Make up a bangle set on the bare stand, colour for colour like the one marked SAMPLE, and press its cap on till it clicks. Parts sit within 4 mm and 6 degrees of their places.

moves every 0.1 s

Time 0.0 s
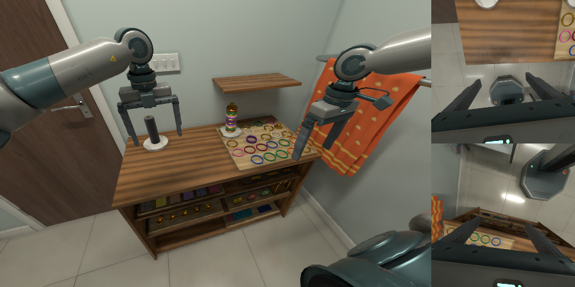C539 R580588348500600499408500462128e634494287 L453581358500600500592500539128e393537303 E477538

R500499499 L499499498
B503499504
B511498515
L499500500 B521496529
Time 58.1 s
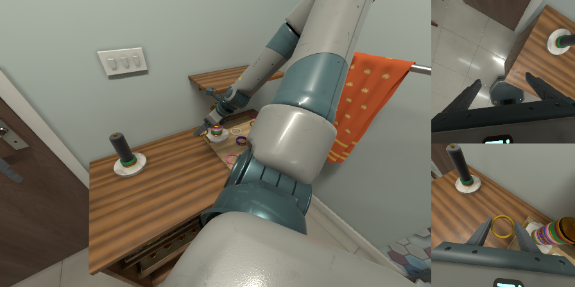C542 R480613400444577530548500588065e567493359 L378580291500600500540500591128e372536210 E434541

R440475487501502501500
R440477486501502501500
R440478486500502501500
R439479486500503501500
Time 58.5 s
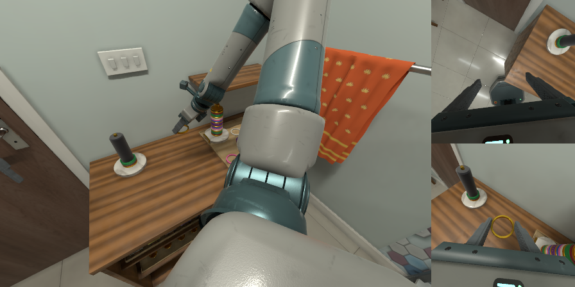C542 R458606396445577532551500586065e544484361 L378580291500600500540500591128e372536210 E434541

R439480487
R438482486500502501500
R438483486500502501500e440490491
R437485485500503501500e446495493
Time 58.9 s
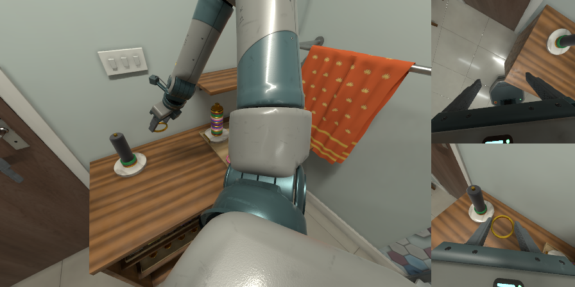C542 R436600392446577534553500585065e521477357 L378580291500600500540500591128e373536210 E434541

R437486486501503501500e455503499
R437488485e462510505
R438489485500502501500e466515510
R438491485500502501500e466519512
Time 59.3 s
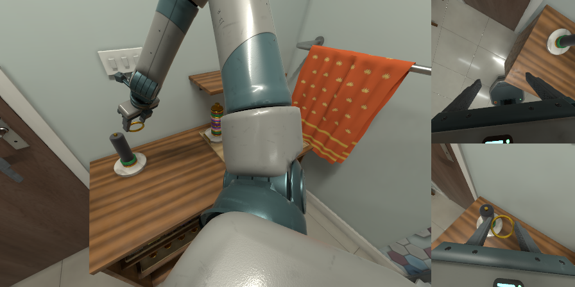C542 R414596387448577536556500583065e505478357 L378580291500600500540500591128e373536210 E434541

R441495486500503501500e464522514
R446501487e465526516
R462509490e475531521
R478515494e487533525
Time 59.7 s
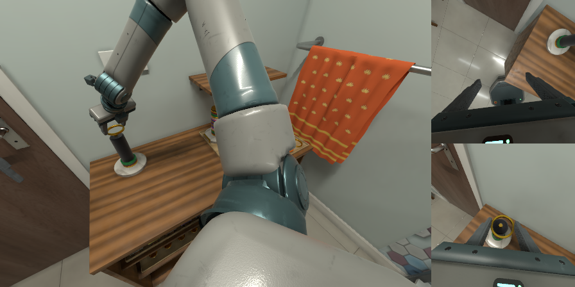C542 R396598383449577537558499581065e494486361 L378580291500600500540500591128e373536210 E434541

R492512498e495525520
hold
R500500499500500501500
hold
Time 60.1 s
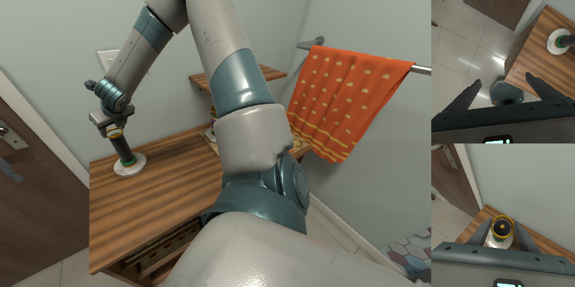C542 R395601383448577537558500581065e493492366 L378580291500600500540500591128e373536210 E434541

hold
R500504499e496508504
R500509499e497515510
R500514499e499523517
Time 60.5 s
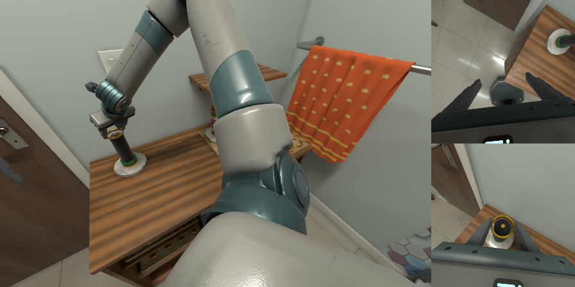C542 R395603383448577537558500581065e493494368 L378580291500600500540500591128e373536210 E434541

R500518499e500530521
R501528499e498539525
R501541499e491544523
R501551499e485548521
